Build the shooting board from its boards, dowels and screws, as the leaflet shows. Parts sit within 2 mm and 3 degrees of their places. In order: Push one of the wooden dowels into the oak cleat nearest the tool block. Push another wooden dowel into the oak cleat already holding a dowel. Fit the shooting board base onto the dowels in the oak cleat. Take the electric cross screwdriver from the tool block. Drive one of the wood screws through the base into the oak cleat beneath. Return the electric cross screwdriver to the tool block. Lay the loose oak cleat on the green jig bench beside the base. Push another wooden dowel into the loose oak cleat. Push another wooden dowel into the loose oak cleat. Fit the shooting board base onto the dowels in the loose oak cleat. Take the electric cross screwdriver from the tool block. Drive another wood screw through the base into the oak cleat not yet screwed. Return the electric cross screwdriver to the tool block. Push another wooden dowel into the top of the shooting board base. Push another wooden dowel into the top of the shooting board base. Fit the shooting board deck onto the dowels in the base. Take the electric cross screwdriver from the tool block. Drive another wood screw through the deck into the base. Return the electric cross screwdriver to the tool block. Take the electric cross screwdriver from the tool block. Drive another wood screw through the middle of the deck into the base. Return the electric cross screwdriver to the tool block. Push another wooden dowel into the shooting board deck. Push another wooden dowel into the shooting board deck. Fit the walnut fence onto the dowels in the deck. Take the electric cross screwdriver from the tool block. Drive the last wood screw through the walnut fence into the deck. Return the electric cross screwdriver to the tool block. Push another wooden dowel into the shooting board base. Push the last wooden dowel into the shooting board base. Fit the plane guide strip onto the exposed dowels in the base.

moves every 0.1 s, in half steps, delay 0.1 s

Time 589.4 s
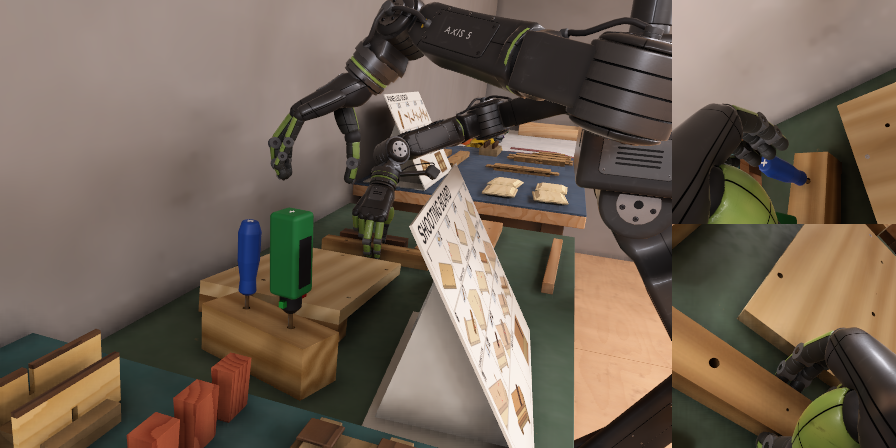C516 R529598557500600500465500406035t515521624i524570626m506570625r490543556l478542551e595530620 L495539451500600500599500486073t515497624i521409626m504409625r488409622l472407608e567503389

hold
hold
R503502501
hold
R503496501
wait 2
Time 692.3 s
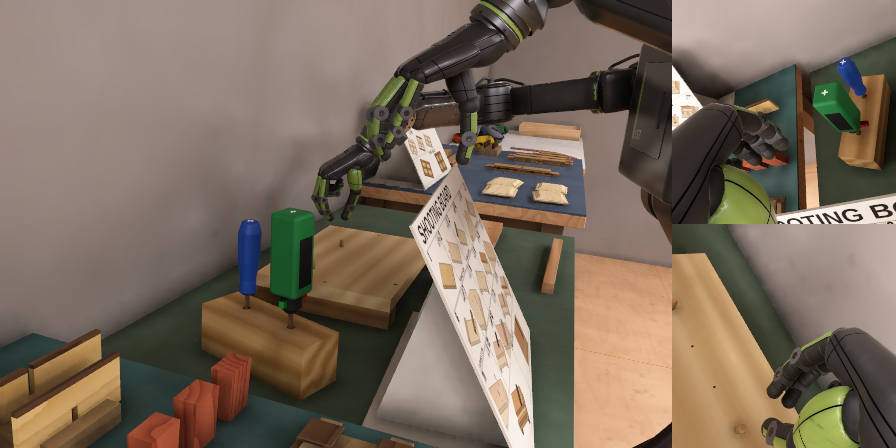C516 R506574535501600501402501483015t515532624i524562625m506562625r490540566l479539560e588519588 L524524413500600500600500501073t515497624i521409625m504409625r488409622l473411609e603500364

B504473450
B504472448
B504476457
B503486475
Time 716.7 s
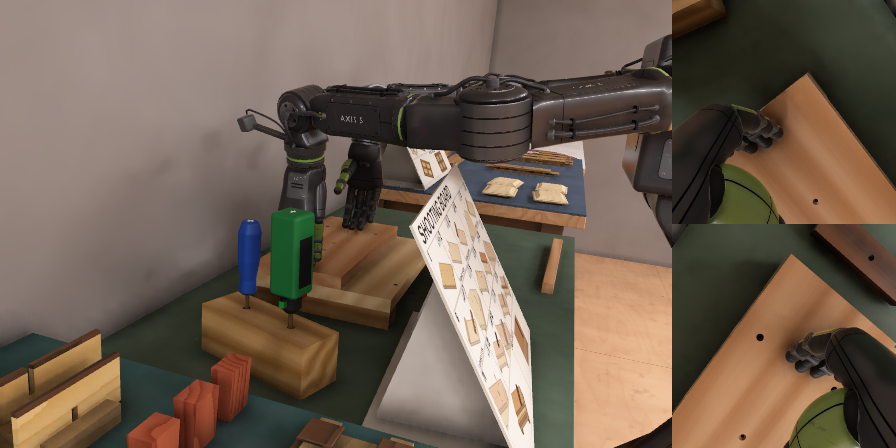C516 R508572539473566430523575562096t515488623i520605623m505604626r487606622l471604602e588516577 L491572497526566571523425562096t515512623i521396624m504396626r487393622l472396602e548517437

Ri499501500m495524493 Li498493497
Li498494498m498479495r498489496
Ri500501499r499515494 Li498498500m498478495
Ri501500500m495526492 Lm498478494
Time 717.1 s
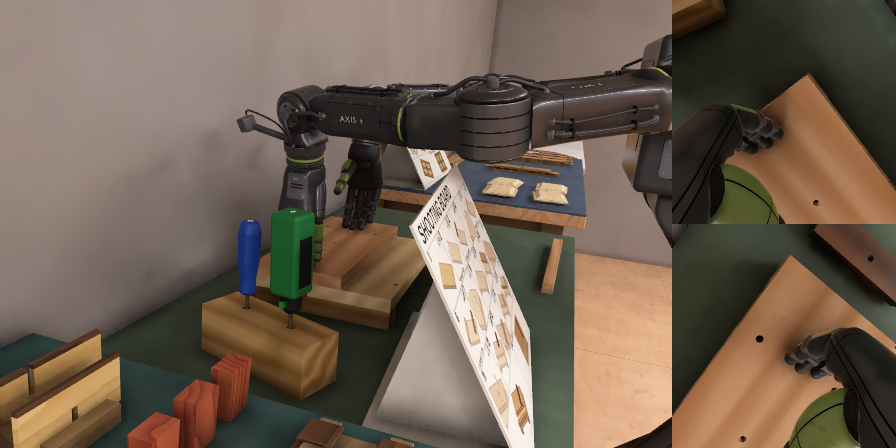C516 R508572540473566430523575562096t515488623i520603624m504603626r487605622l471604602e588516578 L491572497526566570523425562096t515512623i520396624m504396626r487394622l472396602e548517437

Ri501499501m495527492r499516494 Li499499499m498477494
Ri501497501m495528492 Li499499499m498476493r498488496
Rm495528491r499517494 Li499500500m498475493
Ri500497501m495529491 Li499502501r498487495
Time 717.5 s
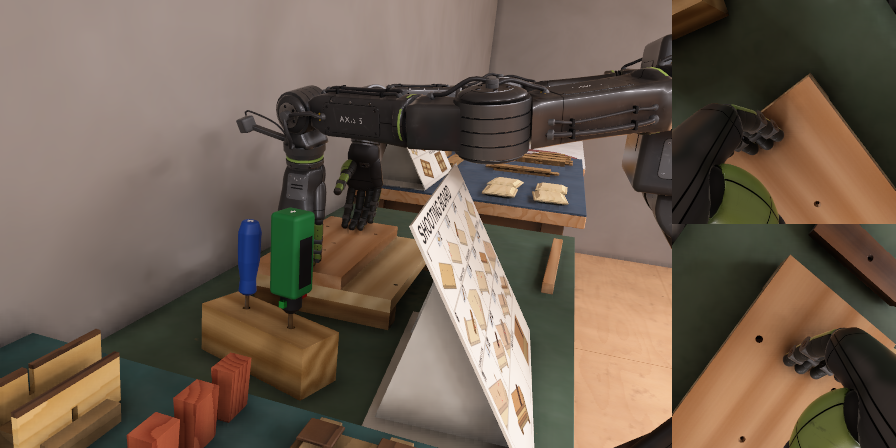C516 R508573540473566430523575562096t515488623i520601625m505602626r487605622l471604602e588516577 L491572497526566570523425562096t515512623i520398624m505397626r488395622l472396602e548518437

R505520502m494530491r499518494 L507522495i500503501m497473492
R505490502i500495501m494530490 L507490495r498486495
R507462506i501500500m494529490r499517493 L506462493i501498500m496473492
R509444507i501506499 L506444493i501495499r499497499
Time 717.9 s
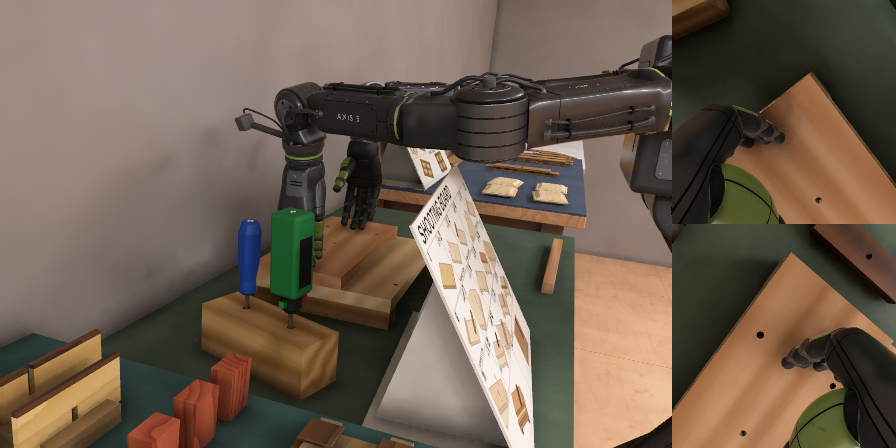C516 R508569540475567430525575562096t515488623i521598626m500625620r487621616l471604602e588515579 L491569497528566570521425562096t515512623i520399625m503378622r486382617l472396602e548516436

R509448501i500508498m500502499r500491504 L508448499i501495499m499496498r501509503
R509470501m504480508r501485506 L509468501m502517506r501511504
Rm505477508r501486505 Lm502521507r501508503
Rm503483505 Lm502517504
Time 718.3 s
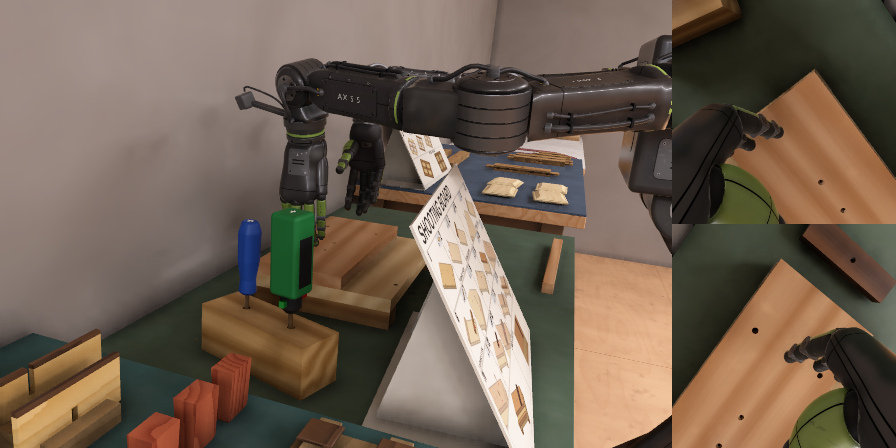C516 R509562540474566429525575561096t515488623i521605624m503614624r487609621l471604602e589512582 L492562496527565571521424562096t515512623i521394624m503386624r487392621l472396602e548514435

Rm501492502
hold
hold
R506498504
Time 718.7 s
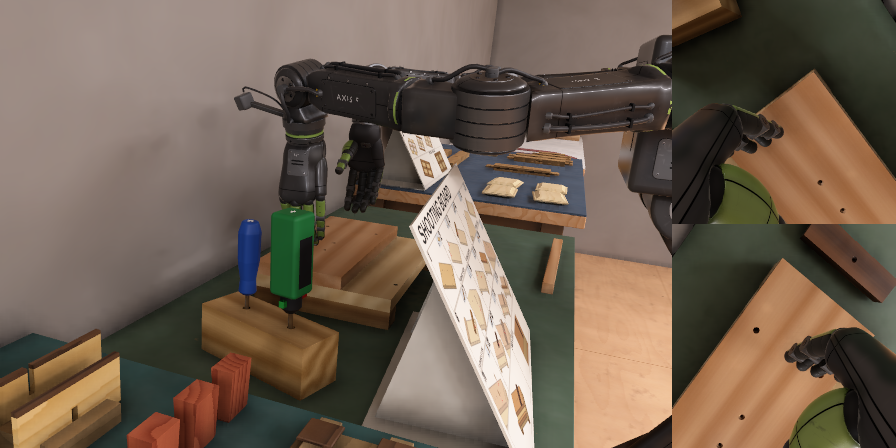C516 R509563540474566429525575561096t515488623i521606624m504606625r488607621l471604602e589512581 L491563496528565571520424562096t515512623i521394624m504393625r487393622l472396602e548514435

L505498502
R505500502
hold
L503498501
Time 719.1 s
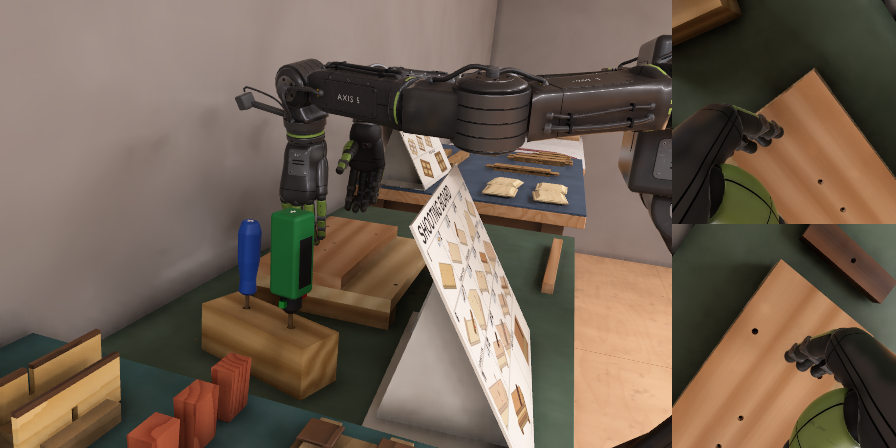C516 R509563540474566429525576561096t515488623i521606624m504606625r488607621l471604602e589512582 L492562497528565571520424562096t515512623i521394624m504393625r487393622l472396602e548514435

hold
hold
B498502508
B493506525
R506496498 B488510542
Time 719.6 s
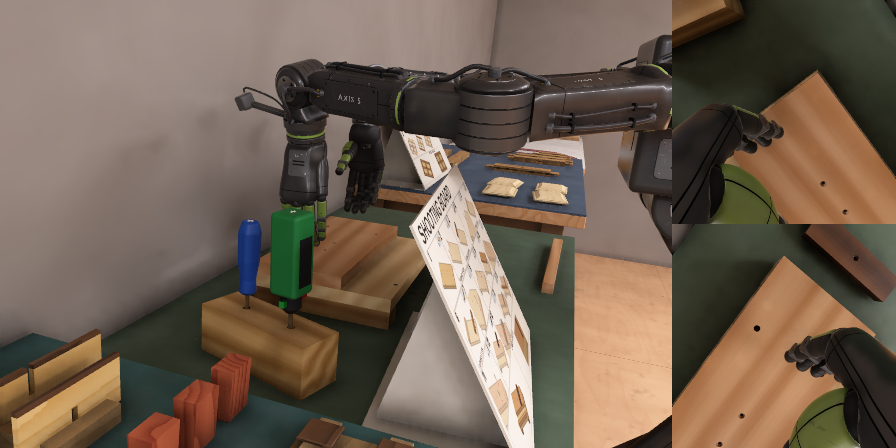C516 R509563538476565428524576561096t515488623i521606624m504606625r488607621l471604602e589512581 L492563494527565571519424562096t515512623i521394624m504393625r487393622l472396602e549514434

B486512551
B486512550
B489509539
B494505521
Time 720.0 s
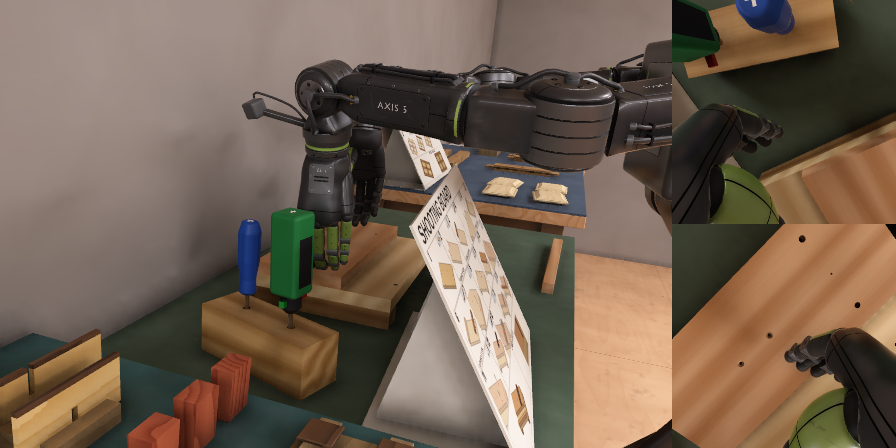C516 R510562506487566426514575565096t515488623i521606624m504606625r488607621l471604602e581512562 L500562460515564575510424564096t515512623i521394624m504393625r487393622l472396602e566514410

hold
hold
hold
hold
